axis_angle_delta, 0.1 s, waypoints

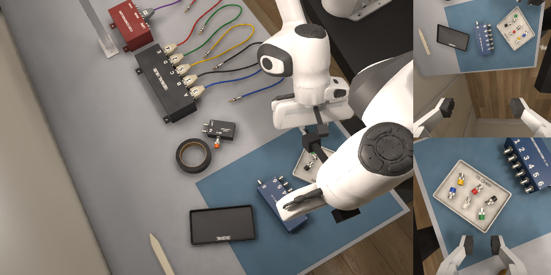R 382 63 78, 11 50 -86, 97 -22 0, 24. L 498 286 325, 11 -11 -99, -99 -2 -11, 80. Camera 689 446 1096, -4 -43 -90, -93 34 -12

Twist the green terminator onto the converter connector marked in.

right position: -0.3 0.7 -0.8; rotation: 0.41 -0.03 0.91 0.3
left position: 0.0 0.0 0.0
